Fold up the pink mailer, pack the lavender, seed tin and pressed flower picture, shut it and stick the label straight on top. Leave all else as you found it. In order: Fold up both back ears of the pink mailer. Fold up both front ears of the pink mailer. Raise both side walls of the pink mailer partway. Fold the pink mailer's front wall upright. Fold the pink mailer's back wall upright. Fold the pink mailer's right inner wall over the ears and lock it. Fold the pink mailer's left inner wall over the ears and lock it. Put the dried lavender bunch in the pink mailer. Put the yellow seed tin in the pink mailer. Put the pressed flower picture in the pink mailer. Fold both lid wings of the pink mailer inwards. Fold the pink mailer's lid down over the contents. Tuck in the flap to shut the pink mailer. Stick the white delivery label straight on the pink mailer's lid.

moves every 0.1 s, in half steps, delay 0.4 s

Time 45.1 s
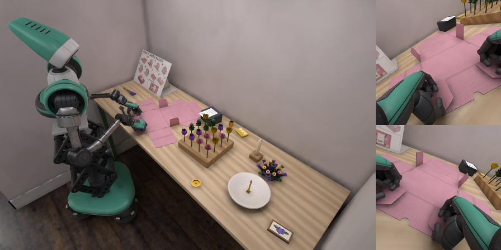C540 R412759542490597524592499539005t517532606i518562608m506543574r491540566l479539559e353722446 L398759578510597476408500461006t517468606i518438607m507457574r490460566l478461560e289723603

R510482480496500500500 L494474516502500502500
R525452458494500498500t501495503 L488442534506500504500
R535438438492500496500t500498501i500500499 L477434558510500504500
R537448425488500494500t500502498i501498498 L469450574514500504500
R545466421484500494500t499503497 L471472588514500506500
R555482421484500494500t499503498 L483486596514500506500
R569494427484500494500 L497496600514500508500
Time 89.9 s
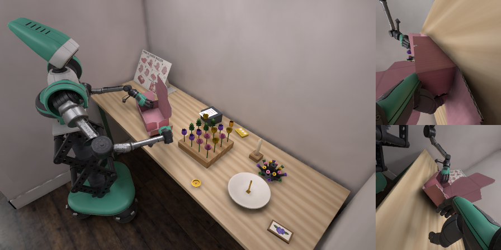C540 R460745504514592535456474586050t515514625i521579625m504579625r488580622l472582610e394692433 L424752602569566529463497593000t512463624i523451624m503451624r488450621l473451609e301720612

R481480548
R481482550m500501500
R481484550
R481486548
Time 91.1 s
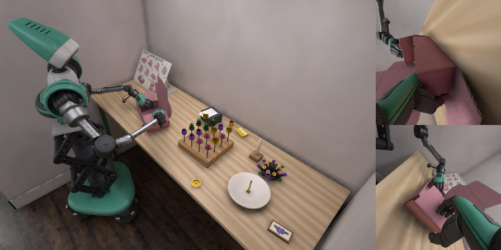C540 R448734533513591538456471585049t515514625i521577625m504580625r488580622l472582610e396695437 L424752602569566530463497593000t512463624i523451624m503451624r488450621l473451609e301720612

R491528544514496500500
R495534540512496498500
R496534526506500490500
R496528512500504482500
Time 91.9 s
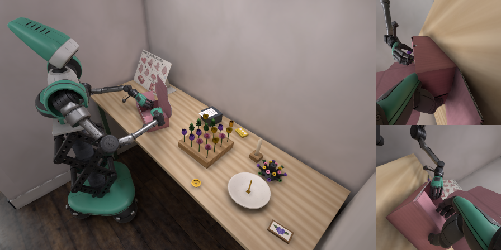C540 R443740549513585552452460578054t514511624i521581625m504580625r488580622l472582610e395703447 L424752602569566530463497593000t512463624i523451624m503451624r488451621l473451609e301720612

Rt502506500i501498500
Rt502507500
Ri500498499
Rt503508499
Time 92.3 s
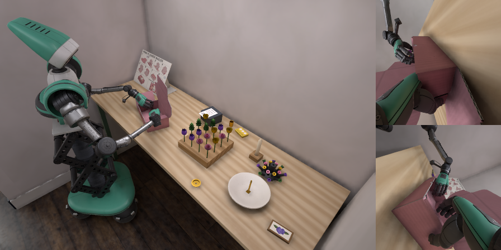C540 R443743549526583550449468580054t514511624i521581626m504580625r488580622l472582610e392704444 L424752602569566530463497593000t512463624i523451624m503451624r488451621l473451609e301720612

R502510502496502494500
R502514500494504490500t504509499i500498500
R502516498492506488500i500497500
R504516498492508488500
R504516498490508486500t503505500
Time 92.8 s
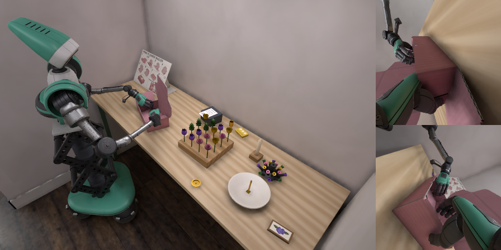C540 R443744549526583549450468580053t514512624i521580625m504580625r488580622l472582610e392704444 L424752602569566530463497593000t512463624i523451624m503451624r488451621l473451609e301720612

R504518496490508486500t502504501
R506520496t501502501
R508524496t500500501
R508526496t499498500
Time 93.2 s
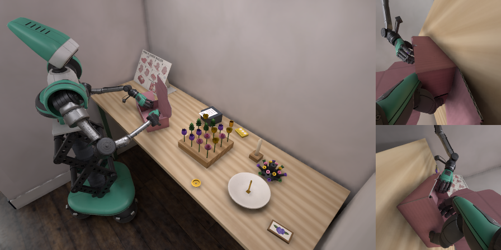C540 R443745549533583545450475583049t515516624i521580625m504580625r488580622l472582610e392703442 L424752602569566530463497593000t512463624i523451624m503451624r488451621l473451609e301720612

R508528494t498496500
R508528494t498496500
R508526496t499497500
R506518498t499498500
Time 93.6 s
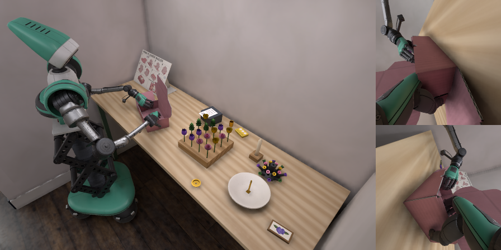C540 R444749547541582539452482586045t517519625i521579625m504580625r488580622l472582610e391703441 L424752602569566530463497593000t512463624i523451624m503451624r488451621l473451609e301720612

hold
hold
hold
hold
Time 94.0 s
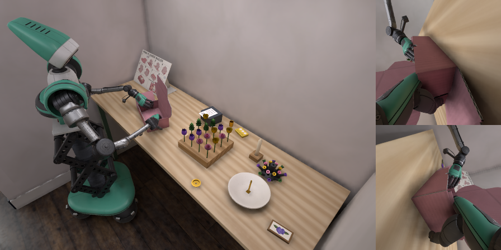C540 R445754546541582540453482586049t515516625i521579625m504580625r488580622l472582610e390704442 L424752602569566530463497593000t512463624i523451624m503451624r488450621l473451609e301720612

R504512502t500502500i500499500m500498500r500498500l500499500e502498498
R504508504t500505500i500500501m500495500r500495500l500497500
Ri500500501l500497500
Rt500505500i500499500m500495500r500495500l500497500
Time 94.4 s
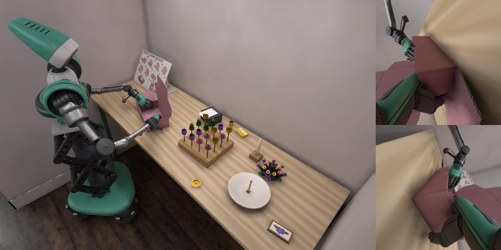C540 R445754546541583539453482586050t515515625i521579625m504580625r488580622l472582610e390704442 L424752602569566530463497593000t512463624i523451624m503451624r488450621l473451609e301720612

Rt500505500i500499499m501500500r500495500l500497500
Rm500501500r499495500l500496500
R504508502500500498500t500504500m500501500r499495500
Rt500505500r500495500l500496500
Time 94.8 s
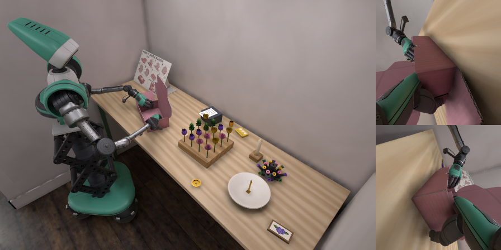C540 R445754546541583539453482586044t515519625i521580626m504576625r488575622l472579610e391704442 L424752602569566530463497593000t512463624i523451624m503451624r488450621l473451609e301720612

Rr500499500l500496500
R504510502498500498500t500505500l500496500
R504512502494500496500t500505500l500496500
R502514504492500496500t500501499m500499500r500502499l500503500
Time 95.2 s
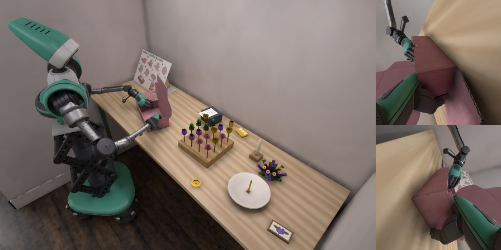C540 R445754547541582539452482586040t515523625i521580625m504576625r487570622l472575610e391704442 L424752602569566530463497593000t512463624i523451624m503451624r488450621l473451609e301720612

R502516504492500496500t501517494i500490499m500495498
R502516504494500496500t503531487i500481497m500490497
Rt505539481i500477495m500488497r500498500
Ri499481496m500492498r501495499
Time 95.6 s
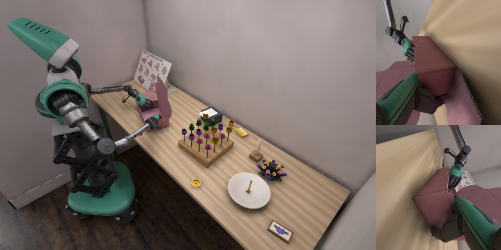C540 R445754546542583538452485586035t515528625i521580625m504576625r487570622l472570610e391703442 L424752602569566530463497593000t512463624i523451624m503451624r488450621l473451609e301720612

Rt505539481i499482496m500493499l500498500
R500512506t505538481i499485496r500496499l500497500
Rr500497500
hold
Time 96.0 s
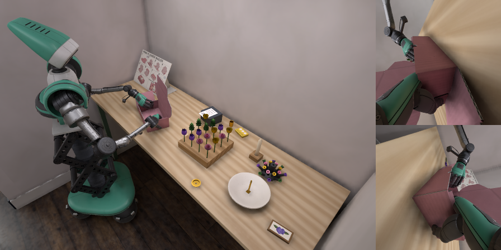C540 R446754546543584534453489587023t515532623i521571624m504569623r487571621l472574610e392703442 L424752602569566530463497593000t512463624i523451624m503451624r488450621l473451609e301720612

R500512508504496498500r500501501
R500514506t506537480r500504501
R500514506502496498500
R500516504502496496500
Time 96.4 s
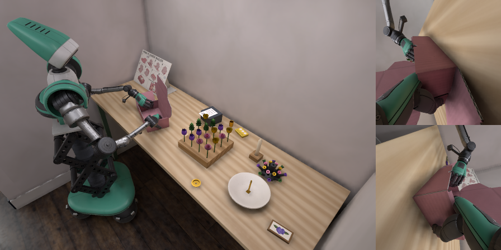C540 R446755546543584532454490588019t515534623i521569624m504567624r488566620l472572610e393702442 L424752602569566530463497593000t512463624i523451624m503451624r488450621l473451609e301720612

Rt506536481r500498499
R500516506504494498500r500496499
hold
Rt505535481i499486496m500495498r500499500
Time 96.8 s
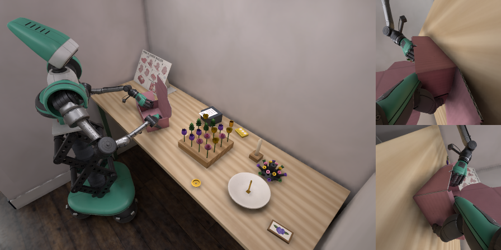C540 R446755546544585530454492588017t515535623i521568624m504566624r488569621l472572610e393702442 L424752602569566530463497593000t512463624i523451624m503451624r488450621l473451609e301720612

Rr500503501
Rt497500502i501492501m500491501r499491501l500494500
Rt497499503
Rt499503502r500490499
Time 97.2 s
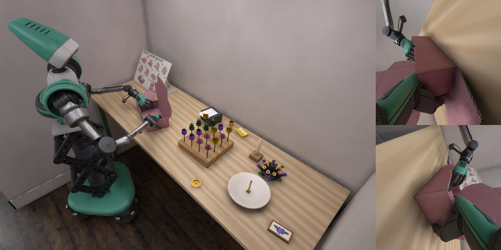C540 R446755546544585530454493588017t515535623i521568624m504566624r488566620l472572610e393702443 L424752602569566530463497593000t512463624i523451624m503451624r488450621l473451609e301720612

Ri500494499r501491498
Rt501511498i500495499r502488496
Rt502516495i500494499r502487496
Rt503520492m500497499r502486494
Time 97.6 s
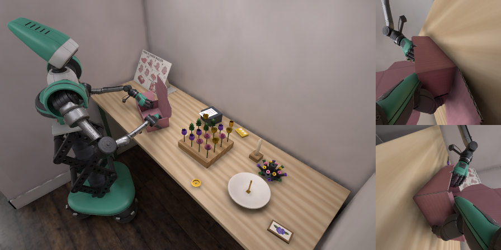C540 R445755546544584531453492588017t513530626i522563626m504561625r487559622l472567610e393702443 L424752602569566530463497593000t512463624i523451624m503451624r488450621l473451609e301720612

hold
Rt501507497i500496499m500497499r500497498
R502514500502500498500t501511497i500495500m500496500r500497497
Rt502515496i500495499m500495500
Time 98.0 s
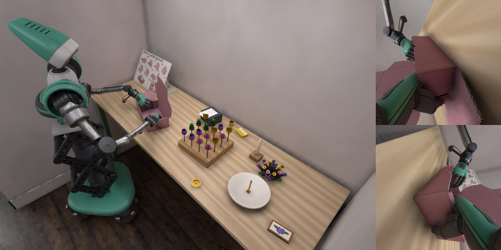C540 R445755547543584532452491587014t513530626i522560625m504558625r488555622l472566610e393702443 L424752602569566530463497593000t512463624i523451624m503451624r488450621l473451609e301720612

R504514498t503520495i500494499m500495500r501496496
Rt505524493m500494499r502494496
Rt505528492i499494499r502493496
hold
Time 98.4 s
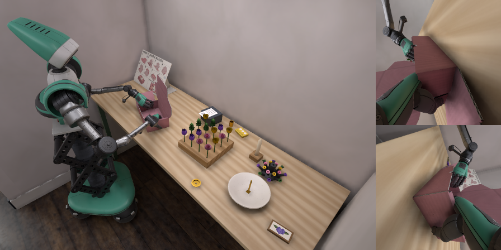C540 R445755547543584532452492587013t513529625i523558626m504556625r487554620l472566610e393702443 L424752602569566530463497593000t512463624i523451624m503451624r488450621l473451609e301720612

hold
R502516500t501505498r499498501
R502518502502498498500t501507497i499494499r498497502
R502520502t502509495i499493498r498495501
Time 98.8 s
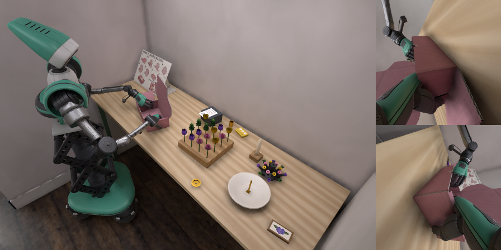C540 R446755546544584531453492588009t514531625i523556626m503555626r489554619l472566610e393702443 L424752602569566530463497593000t512463624i523451624m503451624r488450621l473451609e301720612

R502522500t504514494
R502524500500498498500t505519493r500496499
R502524500t506523493i500495499m500496499r502498497
R502526500 L502520504
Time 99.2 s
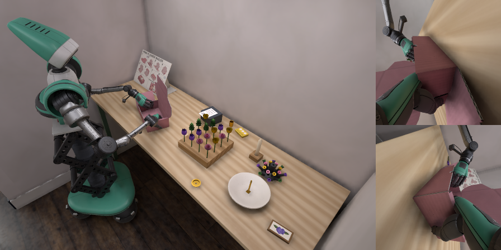C540 R445755547544584531453492588010t513529625i523555626m503553626r487553621l472566610e393702443 L424752602569566530463497593000t512463624i523451624m503451624r488450621l473451609e301720612

R502528500m500496499r502503499
R500530502500498498500r502504499
R500532502r502505500
Rr500501500
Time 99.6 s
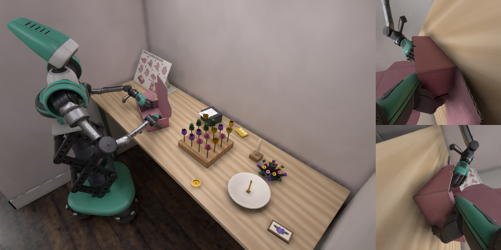C540 R446755547544584530453493588006t514530624i523552626m503551625r487551620l471566610e393702443 L424752602569566530463497593000t512463624i523451624m503451624r488450621l473451609e301720612

Rr499499501
hold
hold
R500528500506498500500
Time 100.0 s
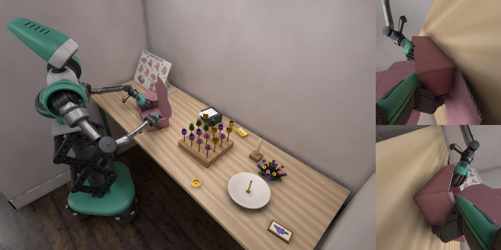C540 R446755547545584530453493588006t514530624i523552626m503551626r489555619l472566610e393703443 L424752602569566530463497593000t512463624i523451624m503451624r488450621l473451609e301720612

R500522500512498502500
R500516500514496504500r500499500
R502512500516496504500i499495499
R502516500512496500500i499495498
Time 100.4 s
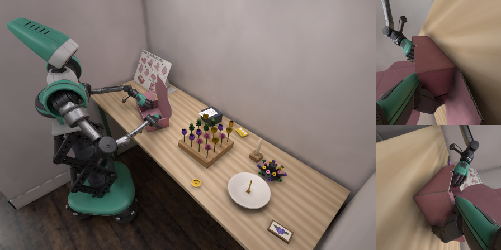C540 R446755547545584531453493588006t514530624i523552626m503551626r488553620l472566610e393703443 L424752602569566530463497593000t512463624i523451624m503451624r488450621l473451609e301720612

R502520500504496498500i499494498
R500526500500494496500
R500530502498494496500i499495498m501495499
R500534502498494496500i499494498
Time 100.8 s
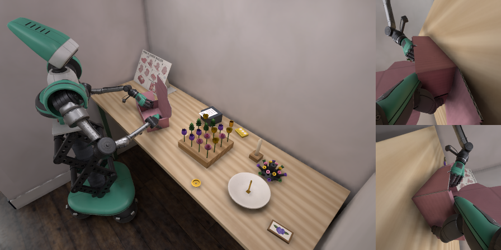C540 R446755547542584536454485588006t514529624i523551626m503551626r488553620l472566610e392703443 L424752602569566530463497593000t512463624i523451624m503451624r488450621l473451609e301720612

R500536502498494496500
R500538500 L502520504500500500500
hold
hold
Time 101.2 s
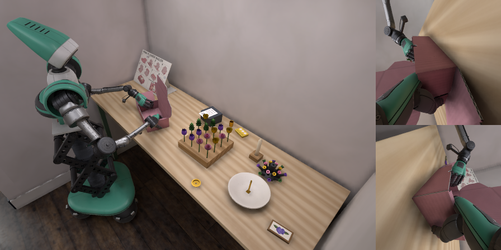C540 R446755547543584533454489588004t514530624i523549625m503550626r488552620l472566610e392703443 L424752602569566530463497593000t512463624i523451624m503451624r488450621l473451609e301720612

R500534500506496500500t504517495i499496498m500497498
R500532500510496500500t501506499i500499500m500499500
R502530500512496502500t500499500i500501500m500501500r500501500l500501500
R502530498512496500500i500502501m500502500r500502500l500502500
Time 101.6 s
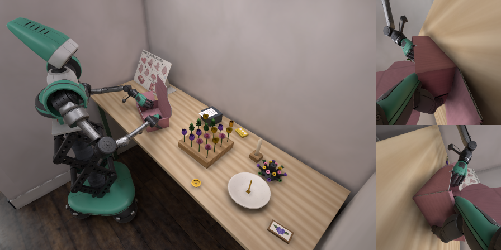C540 R446755547544584532453490588004t514530624i524549625m503549626r488552620l472566610e393703443 L424752602569566530462497593000t512463624i523451624m503451624r488450621l473451609e301720612

R502530498508496498500t501500499i500503501m500503500r500503500l500503500
R502532496502496496500t501500499i501505501m500503500r500503500l500503500
R502532498498496494500t501498499i501508500m500507500r500506501l500505500
R502534498496496494500t502493500i501520500m501513500r500511501l500509500
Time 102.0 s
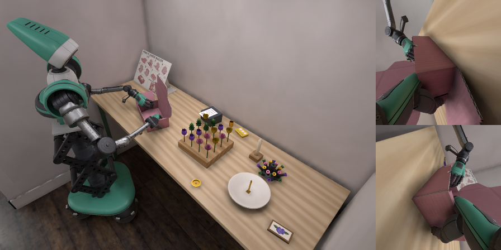C540 R445755547541584536454486588007t513527625i523548625m503549626r488553620l472566610e392703443 L424752602569566530462497593000t512463624i523451624m503451624r488450621l473451609e301720612

R502534498496496494500t502493500i499519497m501513499l501506500
R502536498496496494500t501497500i498523497l501502500
R502534498t500502500i497511499r499503501l500497500
Rt500505500i498500502l500496500
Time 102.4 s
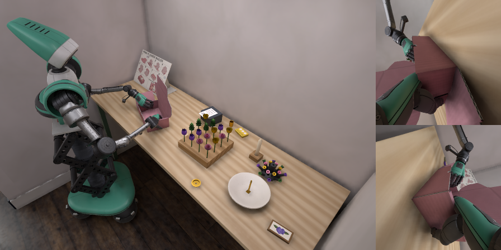C540 R445755547542584535454486588012t514525624i523550626m503553626r488556620l472570610e392703443 L424752602569566530462497593000t512463624i523451624m503451624r488450621l473451609e301720612

Rt500505500i500494502l500496500
Rt500505500i500493501l500496500
Rt500504500
hold
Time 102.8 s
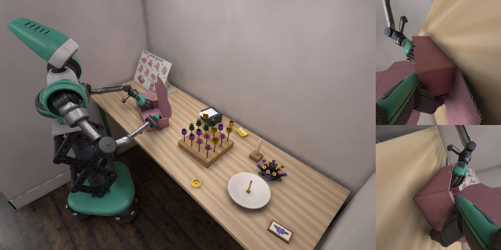C540 R445756547542585533453489588034t515521624i521574623m504566625r488566622l472574610e393703444 L424752602569566530462497593000t512463624i523451624m503451624r488450621l473451609e301720612

hold
R504530500506498490500
R506528500512498488500
R506526500516498488500t499502500
R506526500516498488500
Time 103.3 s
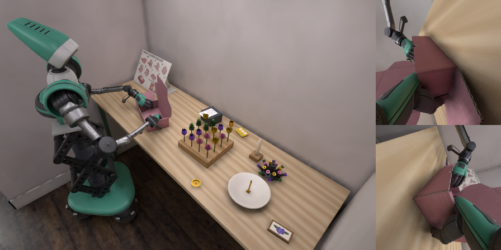C540 R445756547541585533453489588025t515526624i521567625m504566625r487567622l472569610e393703444 L424752602569566530462497593000t512463624i523451624m503451624r488450621l473451609e301720612

R506528500t498504500i500500501
R504530500504498490500
R504532498500496490500
R504532500498496490500t498506499
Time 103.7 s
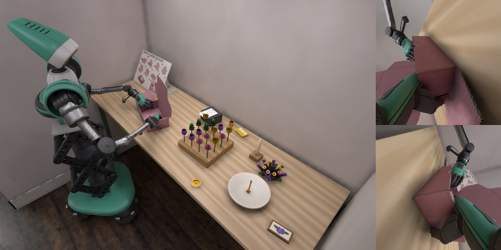C540 R446755548543582537453486587026t516525624i521567625m504566625r487567622l472569610e392704443 L424752602569566530462497593000t512463624i523451624m503451624r488450621l473451609e301720612

R502534500498496490500
R502536500498496490500
R502536502500496490500
hold
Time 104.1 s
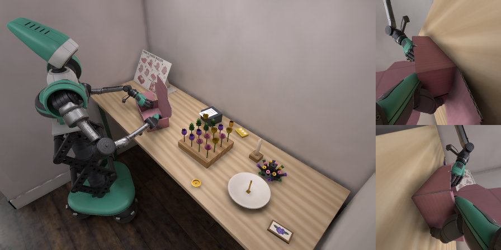C540 R446755548545581537453486587026t516525625i521567626m504566625r487567622l472569610e391704443 L424752602569566530462497593000t512463624i523451624m503451624r488450621l473451609e301720612

Rt499504499
hold
R502534500i500497500m500499500r500497500l500497499
R502528500504498492500t500502499i500494499m500495500r500494500l500494499
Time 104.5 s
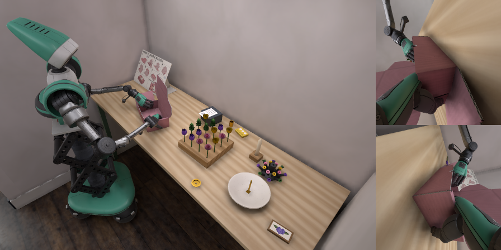C540 R446755547546582534453490587024t515527625i521567626m504566625r487567622l472569610e392703443 L424752602569566530462497593000t512463624i523451624m503451624r488450621l473451609e301720612

R502518502504500492500t500502500i500494500
R502508502506502492500t500503500i500498500m499500500r500496500l501496500
R502500502508504492500t501514497i500495498m500500499r500497500l501497500
R504498498508500494500t502525492i500490496m500497498e494496488
R506500494508496496500t503528489i500488495m501495497
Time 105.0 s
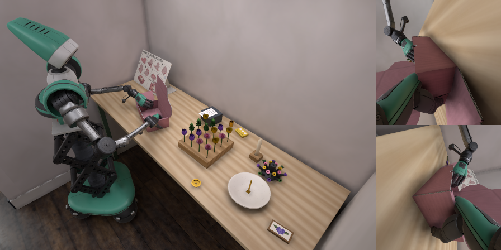C540 R446755547546582534452491587022t515527625i521564626m504565625r487564622l472566609e392703443 L424752602569566530462497593000t512463624i523451624m503451624r488451621l473451609e301720612

R506502492508494498500t502522491i500493497m500497498
R506502490510494498500t501521492i500495499m500497500r500497500l500497500
Ri499497500
R506504492508494500500t500519493
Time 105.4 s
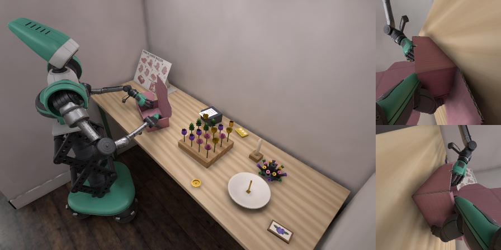C540 R447754547548581535454489588015t516531624i521558624m504562624r487560622l473562609e391703442 L424752602569566530463497593000t513463624i523451624m503451624r488451621l473451609e301720612

Rt499515495i499497499m500501500
Rt498510497i500500499m500502501
R504506494506492498500t498505498i501502500m500504501
R504510494t498503499i501503500
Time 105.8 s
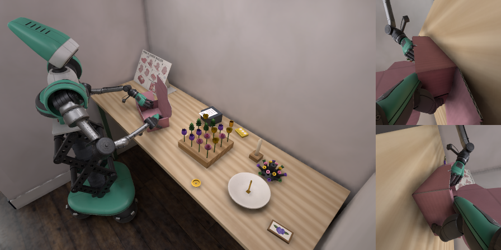C540 R447754546548580537454487588007t517534623i521555624m504558623r487557622l473559609e391702441 L424752602569566530462497593000t512463624i523451624m503451624r488451621l473451609e301720612

R504514494t498502500
R506518492t498505499i500498500
R506522492t499511497i499494499m500499500
R506524492t501514496m500498500r501498499
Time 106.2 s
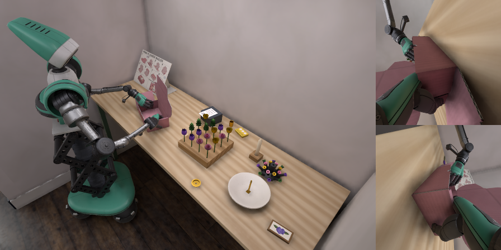C540 R447753546548580538453487587009t517534624i521557624m504559624r487557622l473559609e391702441 L424752602569566530462497593000t512463624i523451624m503451624r488451621l473451609e301720611

R506528492m500497500r501497499
R506532492t501512497m500498500l500499500
R506534492506492498500t500509498i500499500m499500500
R506536492t500507498m500501500
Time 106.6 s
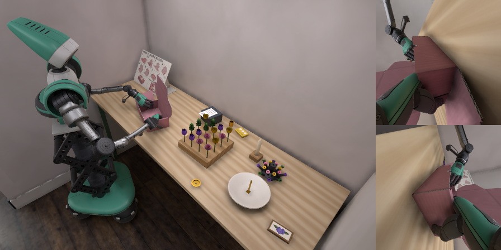C540 R447754546547579538453486587012t516533624i521558625m504561624r487558622l473559609e391703441 L424752602569566530462497593000t512463624i523451624m503451624r488451621l473451609e301720611

Rt500505498i500501500m500502500
Rt500503499i500501500
Ri500502501r500499500
Rt500506499i501500500
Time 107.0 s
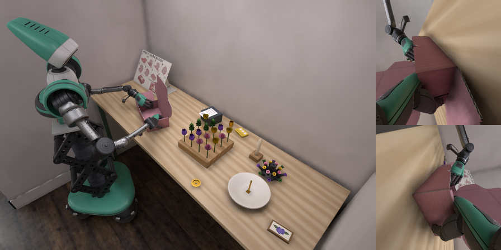C540 R447754547548579538453487587009t516533624i520556624m504559624r488556622l473558609e391703441 L423752602569566530462497593000t512463624i523451624m503451624r488450621l473451609e301720611

R502528494t501513497i500496499m500498500r500499499
R502520496t502520494i500492497m500496499r500498499
R500512498t502521493i499492497
R500504500t503522492i499492497m500496499r500497499l500499500
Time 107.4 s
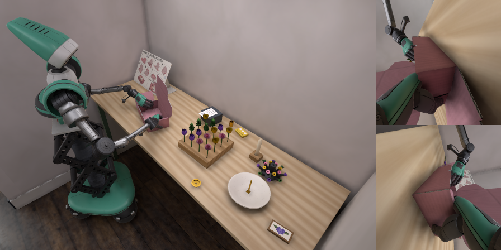C540 R447754546547580538452487587012t515532624i520557625m504560624r488556622l473558609e391703441 L423752602568566530462497592000t512463624i523451624m503451624r488450621l473451609e301720611

R500502502
Ri500495498
Rt502521492
hold
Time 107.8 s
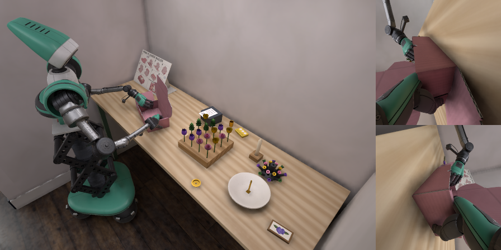C540 R447754546547580537453486587007t515534624i521555624m504557624r488556622l473558609e391703441 L424752601568566531462497592000t512463624i523451624m503451624r488451621l473451609e301720611

hold
Rt502528488i500492497m500498499r500497499
R500504500t502530487i500491496
R500506500t502531487i499489496m500496499l500498500
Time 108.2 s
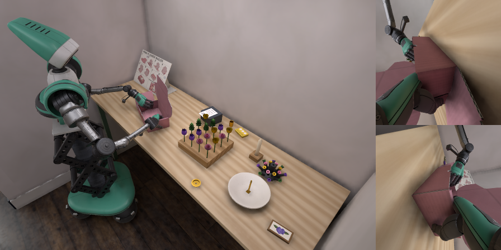C540 R447754546547580538453486587006t516534624i521553624m504555623r487555622l473557609e391703441 L424752601568566530462497592000t513463624i523451624m503451624r488451621l473451609e301720611

R500508500i499490496r501497499
R500512502504496498500t502529487m500497499l500499500
R500514502t502527489i500492497m501498499l501499500
R500516502504496498500t501525490i499493497m501499499
R500516502504496498500t501523491i499494497
Rt501522492i499494498m500499500r500498499
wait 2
